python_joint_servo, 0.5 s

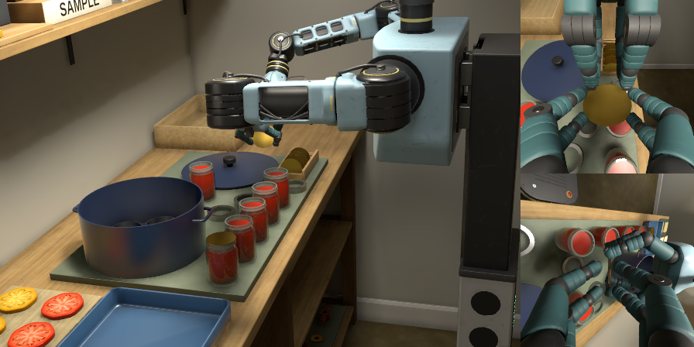R joints 99 72 -109 98 -44 67 99, 459 -233 232, -3 70 -71, -3 71 70, 12, tips 19 -14 131, 19 14 131, -19 14 131, -19 -14 131. L joints 88 7 -101 83 105 -34 68, 459 -196 208, 3 -72 -70, -100 -4 0, 49, tips 19 33 131, 19 -33 131, -19 -33 131, -19 33 131. Torso joints 800. Base. Camera -155 1386 777, 34 -86 -37, -94 -35 -6
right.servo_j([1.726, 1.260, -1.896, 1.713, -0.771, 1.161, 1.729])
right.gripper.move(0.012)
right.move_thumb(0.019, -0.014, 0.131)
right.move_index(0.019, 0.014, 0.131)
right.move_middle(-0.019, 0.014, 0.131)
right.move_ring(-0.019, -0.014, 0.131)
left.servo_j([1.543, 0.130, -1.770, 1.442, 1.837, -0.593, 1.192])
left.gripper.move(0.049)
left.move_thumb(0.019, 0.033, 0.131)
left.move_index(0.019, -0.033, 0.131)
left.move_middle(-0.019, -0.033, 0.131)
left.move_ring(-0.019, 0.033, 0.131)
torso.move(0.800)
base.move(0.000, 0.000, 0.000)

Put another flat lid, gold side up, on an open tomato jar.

right.servo_j([1.793, 1.346, -1.902, 1.584, -1.144, 1.394, 1.695])
right.move_index(0.019, 0.015, 0.131)
left.servo_j([1.563, 0.239, -1.745, 1.495, 1.921, -0.845, 0.948])
left.gripper.move(0.034)
left.move_thumb(0.019, 0.031, 0.131)
left.move_index(0.019, -0.030, 0.131)
left.move_middle(-0.019, -0.029, 0.130)
left.move_ring(-0.019, 0.030, 0.130)
